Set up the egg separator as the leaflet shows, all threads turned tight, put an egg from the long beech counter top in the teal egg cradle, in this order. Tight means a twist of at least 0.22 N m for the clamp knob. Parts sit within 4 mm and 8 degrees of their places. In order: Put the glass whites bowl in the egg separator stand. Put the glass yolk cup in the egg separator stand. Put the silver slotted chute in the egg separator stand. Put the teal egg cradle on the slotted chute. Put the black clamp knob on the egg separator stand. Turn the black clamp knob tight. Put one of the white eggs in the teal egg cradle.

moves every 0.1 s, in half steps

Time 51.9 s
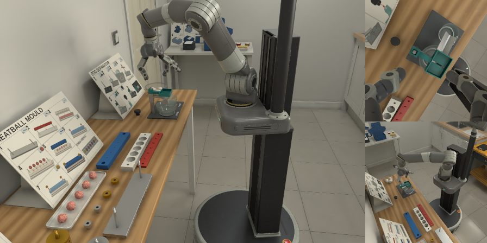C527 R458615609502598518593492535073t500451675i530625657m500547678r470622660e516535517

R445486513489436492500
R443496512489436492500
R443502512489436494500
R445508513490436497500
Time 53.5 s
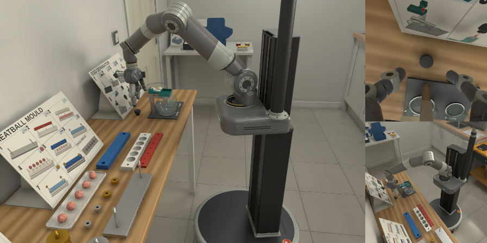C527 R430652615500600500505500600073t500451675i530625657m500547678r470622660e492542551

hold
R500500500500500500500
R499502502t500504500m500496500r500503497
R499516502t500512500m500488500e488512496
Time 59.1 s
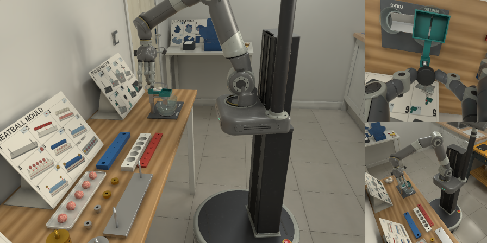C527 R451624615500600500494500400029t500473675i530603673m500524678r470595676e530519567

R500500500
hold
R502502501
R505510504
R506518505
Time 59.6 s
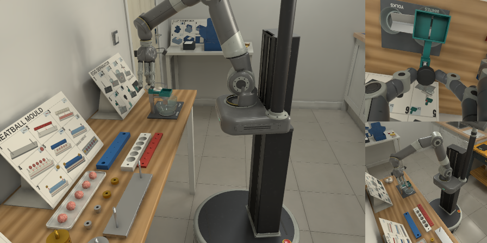C527 R451624615500600500494500400029t500473675i530603673m500524678r470595676e530519567

R505520504
R502516501
R500512500
R502510501
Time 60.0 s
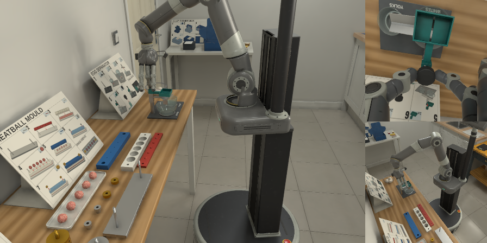C527 R452628615500600500494500400029t500473675i530603673m500524678r470595676e528520567

R502506501
hold
hold
R503502500500542500500t500512496m500479492r500499501
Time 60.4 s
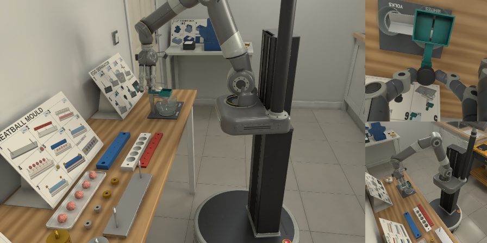C527 R452629615500600500489500401029t500473675i530603673m500525678r470595676e528520568

R501502498500584500500t500511497m500481493
R501502498501598498500t500510497m500482494e489504484
R501502498500602500500
R501502498500602500500m500482494
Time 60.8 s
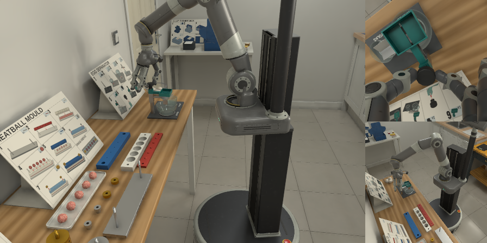C527 R451629615499600500424500435029t500473675i530603673m500525678r470595676e527520565

R501502498500600500500m500483494
R501502498498600499500t500509498
R501502498498600499500
R500502500500600500500
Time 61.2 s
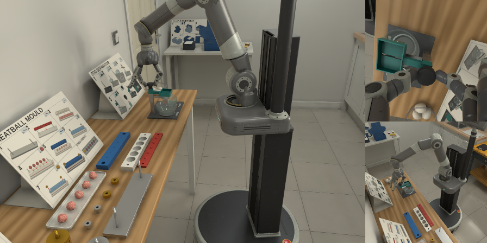C527 R451629615500600500400500506029t500473675i530603673m500525678r470594677e525521563

R500502500500600500500
R500502500500602500500e485506481
R500502500500604500500
R500502500500604500500t500508498m500484495
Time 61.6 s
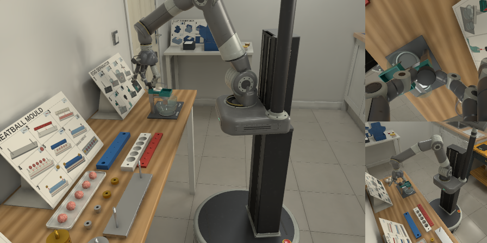C527 R450629615500600500434499575029t500473676i530603673m500525678r470594677e523521559

R500502500498604499500
R500502500498606499500
R502502501500608500500
R502502501500610500500e477512467
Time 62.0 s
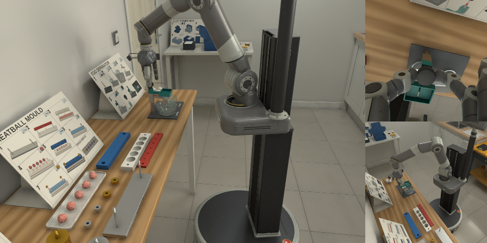C527 R450629615500600500499500600029t500473676i530603673m500525678r470594677e519523555

R502502501500610500500
R502502501500610500500
R502502501500610500500t500507498m500485496
R502502501500610500500
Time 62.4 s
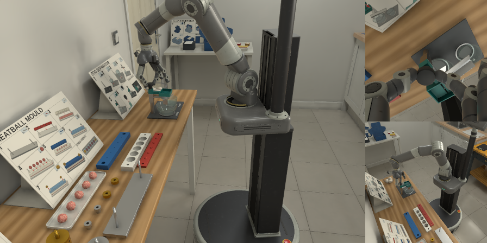C527 R450629616500600500574500567029t500472676i530603673m500525678r470594677e513527547

R503502500500610500500m500486496
R503502500500610500500m500487496e452542448
R503502500500610497500
R501502498501606498500t500507498m500488496
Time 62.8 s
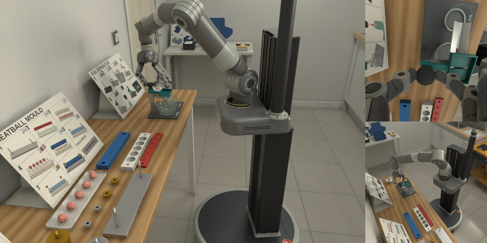C527 R451629616500600500598500478029t500472676i530603673m500525678r470594677e504535536

R500502500500572500500
R500502500500528500500
hold
hold
Rt500504499i500503498m500493498
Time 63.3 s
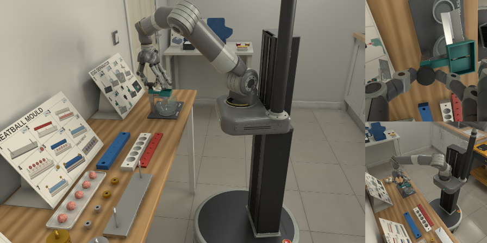C527 R451629616500600500590500457030t500472676i530603673m500525678r470594677e499540532

R500502500500496500500t500501500i500501500m500499500
R500502500500492500500t500499500m500501500
R500502500500482500500t500497500m500502500
R498502499500444500500t500496500m500503500
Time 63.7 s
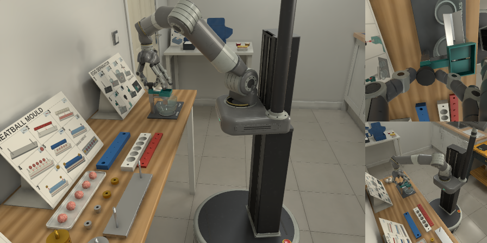C527 R451630616500600500593500464033t500470676i530603673m500527678r470594677e500539533

R498500499500406500500t500495500i500503498m500505500r500506497
R500498500500390500500i500512492m500505500r500517491
R498498499500388500500t500498500i500516489r500520489
R497500498500388500500i500515489r500518488
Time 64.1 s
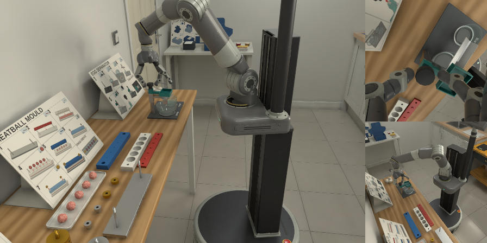C527 R451630616500600500591500541043t500466676i530614666m500532678r470609669e510529543

R498500499500388500500i500510492r500512491
R498498499500390500500i500505495r500505496
R500498497500390500500i500504496
R501498498500390500500i500504497r500505496
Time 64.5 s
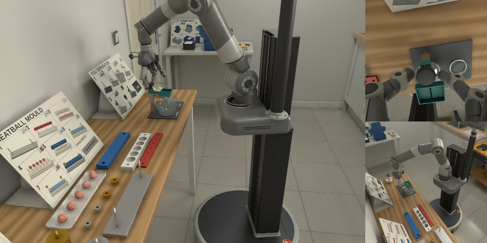C527 R451630615500600500527500596043t500466676i530620661m500532678r470619663e517524552

R501500498500394500500i500503497r500505496
R501500498498396499500i500504496r500505495
R501500498498398499500
R500498500500398500500r500504496
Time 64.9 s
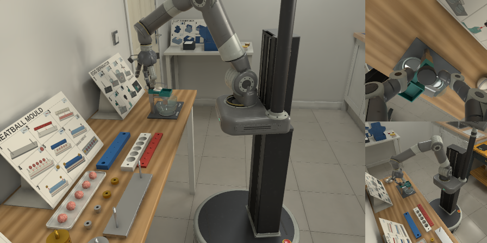C527 R451630615500600500448500585043t500466676i530624657m500532678r470621660e522522558

R502500501500398500500r500503497
R502500501500400500500r500503497
R500500500500400500500r500503497
R501500498500400500500r500503497
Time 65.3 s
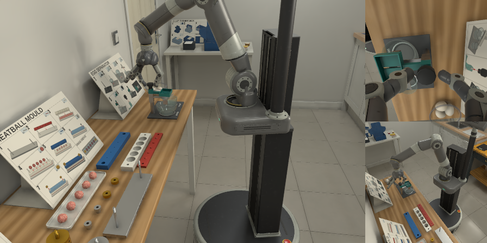C527 R451629615500600500403500523043t500466676i530625657m500532678r470619662e524521562

R501500498500402500500r500503497
R502500501500402500500r500503497
R502500501498404499500r500506495
R500500500500404500500
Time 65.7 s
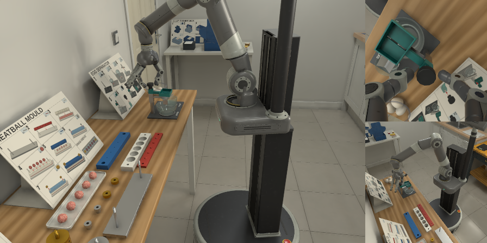C527 R451629615500600500414500449043t500466676i530625657m500532678r470618663e526520565

R500500500500404500500r500508493e502500504
R500498500500404500500r500503497
R500500500500402500500
R502500501500402500500
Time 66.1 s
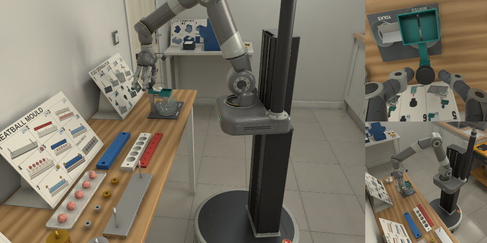C527 R451629615500600500473500404043t500466676i530625657m500532678r470624657e527520567

R500500500500410500500
R500500500500438500500
R500500500500466500500
R500498500500476500500
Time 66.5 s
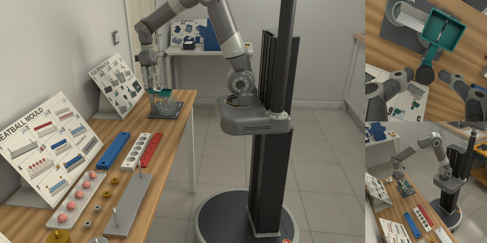C527 R451629615500600500523500403043t500466676i530625657m500532678r470624657e528520568

R500498500500476500500
R500500500500476500500
R500500500500478500500
R500500500500478500500
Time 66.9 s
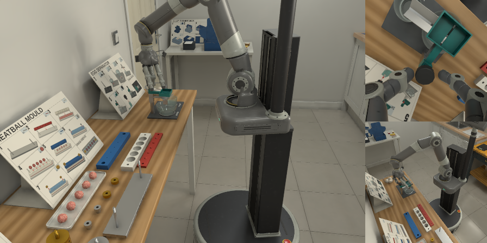C527 R451629615500600500541500409043t500466676i530625657m500532678r470624657e528520569

R500500500500476500500
R500500500500476500500e508498513
R500500500500486500500
hold
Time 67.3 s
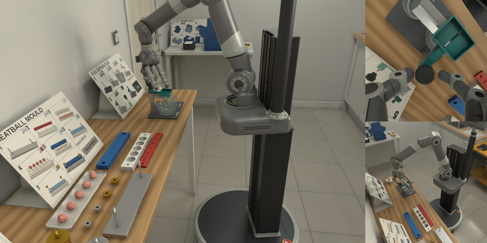C527 R451629615500600500555500416043t500466676i530625657m500532678r470624657e529520570

hold
hold
hold
Rt500505500m500495500
R500500500500502500500
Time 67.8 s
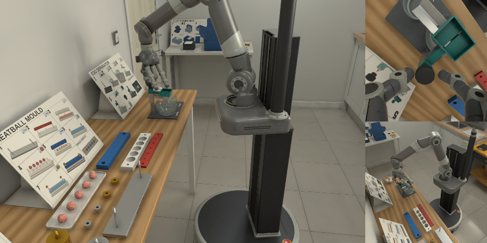C527 R451629615500600500555500416042t500467676i530625657m500532678r470624657e529520570

R500500500500504500500t500505500m500495500
R500500500500506500500t500501500m500495500
R500500500500514500500t500505498i500498502m500493498r500498502
R500500500500526500500t500512496i500494505m500484494r500493506
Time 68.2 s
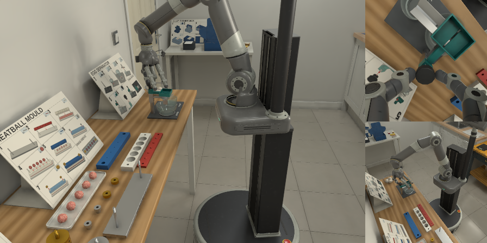C527 R451629615500600500551500414033t500469676i530625657m500526678r470624657e529520570

R500500500500556500500t500515495i500493506m500480492
R500498500500584500500i500492506r500492506
R501498498500594500500t500516495i500492506m500479492r500492506
R500498500500594500500i500492506r500492506
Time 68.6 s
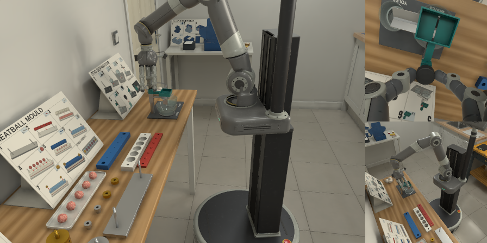C527 R451630615500600500495500400029t500471675i530616664m500524677r470615665e528520569

R500498500500596500500i500492505r500492505
R500498500500598500500i500492505r500492505
R501498498500600500500t500515496i500492505m500479493r500492505
R500498500500600500500i500492505m500480493r500492505
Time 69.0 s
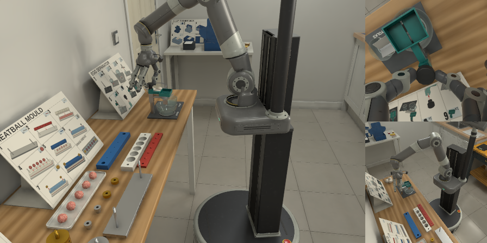C527 R451630615500600500427500431029t500472675i530606670m500524677r470606671e527520568

R502498501500600500500t500514496i500492505r500492504
R500498500500600500500i500492504m500481493
R500500500500598500500t500512496m500482494
R500500500500598500500t500511496m500483494r500496501
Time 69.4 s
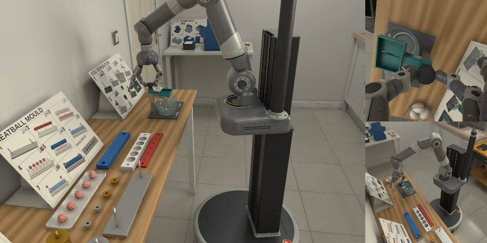C527 R451630615500600500400500502029t500472676i530597676m500525677r470598675e526520566

R502498501500600500500i500498501m500484495
R502498501500600500500r500498501
R502500501500600500500t500511497
R502500501500600500500t500510497
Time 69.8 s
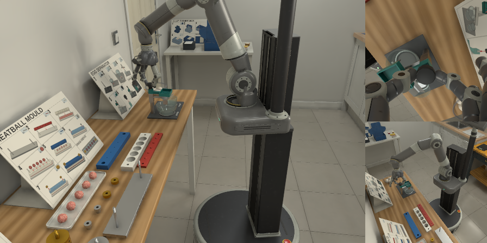C527 R451630616500600500430500572030t500472676i530595676m500525678r470595676e525521563

R503498500500600500500
R503500500500600500500
R503500500500600500500
R503500500500600500500
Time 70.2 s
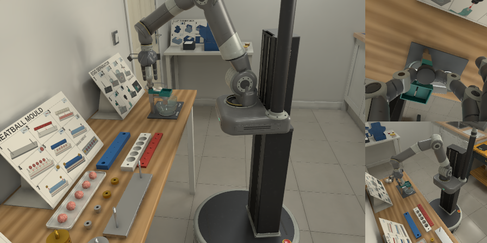C527 R451630616500600500491500600030t500472676i530595676m500525678r470595676e523521561

R503500500498602499500
R503500500498602499500
R503500500500604500500e485508473
R503500500500604500500m500485495
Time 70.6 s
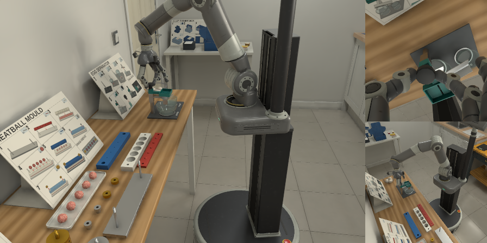C527 R451630616500600500572500569030t500471676i530595676m500524678r470595676e520522556

R501500498500606500500m500486495
R501500498500608500500
R501500498500610500500
R501500498500608500500
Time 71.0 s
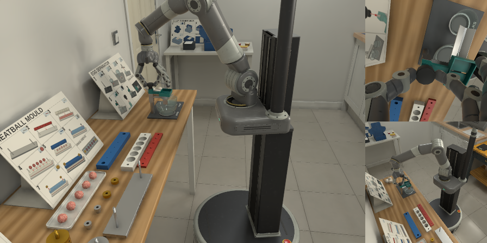C527 R451630615500600500600500492030t500471676i530595676m500524677r470595676e516525549

R501500498500572500500
R501500498500526500500
hold
hold
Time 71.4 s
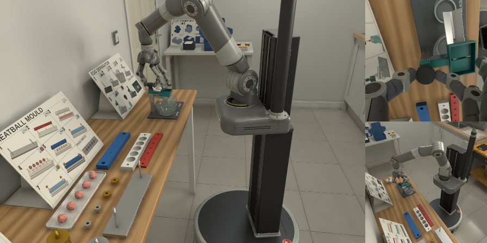C527 R451630615499600500592501460030t500471676i530595676m500524677r470595676e513527546

Rt500507498m500491497
R501498498500496500500t500501500m500498500
R501498498500490500500t500499500m500501500
R500500500500480500500t500498500m500503500
R500500500500444500500t500497500m500504500
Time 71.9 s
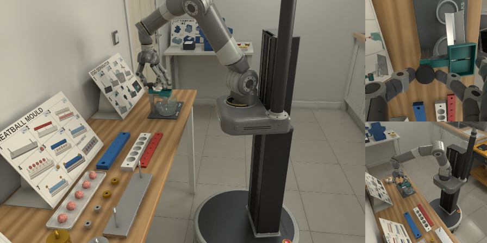C527 R451630615500600500595500468034t500469676i530595676m500526678r470595676e514526547

R502500501500406500500t500496500m500504500
R502500501500394500500t500497500i500505497m500504500r500505497
R499500502500394500500i500517491m500503500r500516491
R499498502500394500500i500522486r500520488
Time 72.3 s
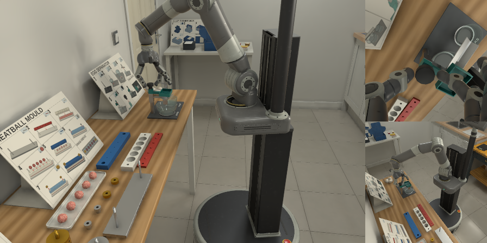C527 R451630615500600500590500543041t500466676i530601674m500530678r470600673e519523554

R500498500500394500500i500518488r500519488
R500500500500396500500i500514490m500501500r500515489
R499500502500398500500i500509493r500509493
R499500502500400500500i500506495r500506495
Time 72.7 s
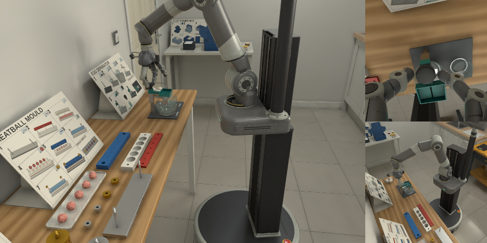C527 R451630616500600500531500595043t500466676i530622660m500532678r470621660e522522559

R500500500500400500500r500504497
R500498500500398500500
R498500499500400500500
R498500499500400500500
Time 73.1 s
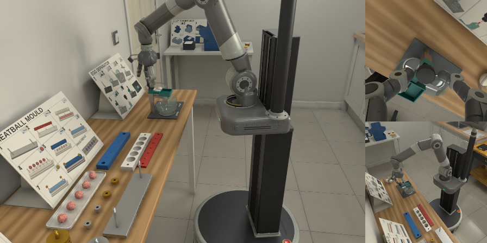C527 R451630616500600500454500589043t500466676i530624657m500532678r470625657e525521563

R500500500498400499500
R500500500498400499500
R500500500500400500500
R501498498500400500500
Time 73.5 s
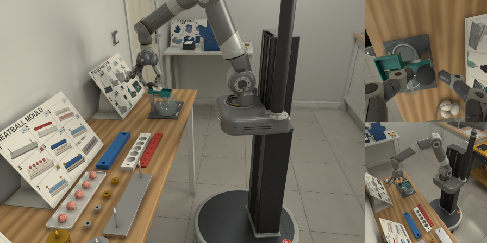C527 R451630616500600500405500530043t500466676i530624657m500532678r470625657e526520566

R501498498500400500500
R498500499500402500500
R500502500500404500500
R500500500500404500500
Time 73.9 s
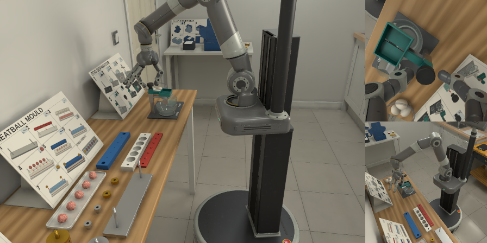C527 R451630615500600500411500455043t500466676i530624657m500532678r470625657e528520568

R500500500500404500500
R500500500500404500500
R502500501500404500500
R502498501500404500500
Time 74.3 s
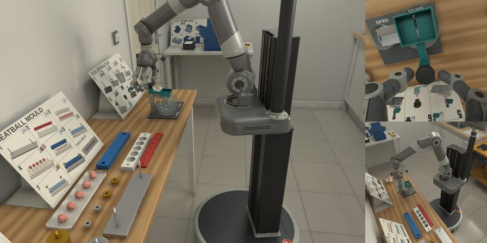C527 R451630615500600500465500406043t500466676i530624657m500532678r470625657e529520570

R501500498500404500500
R501500498500404500500
R500500500500404500500
R502500501500420500500
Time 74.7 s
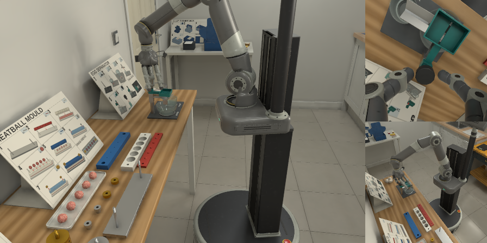C527 R451630615500600500539500408043t500466676i530624657m500532678r470625657e530520571

R500500500500460500500
R498500499500490500500
R500500500
hold
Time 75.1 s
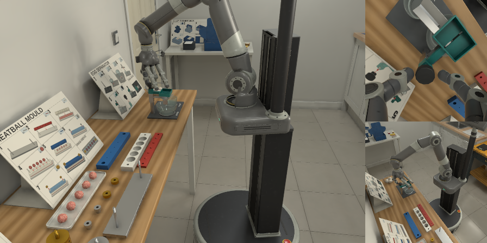C527 R451630615500600500555500417043t500466676i530624657m500532678r470625657e530520572

Rt500506499m500496500
R500500500500502500500
R500500500500504500500t500506500m500496500
R500500500500504500500t500500501m500496500
R501500498500508500500t500501500m500499500
